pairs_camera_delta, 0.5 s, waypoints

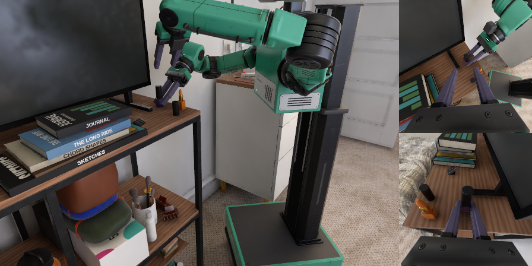R -132 -106 922, -49 81 -31, -78 -25 58, 21. L -98 -200 782, -28 44 86, 89 -21 40, 39. Camera 1219, -2 -90 -43

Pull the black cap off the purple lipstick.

R: position x=+0 y=-5 z=-3 grip=-9 | L: position x=-3 y=+0 z=+7
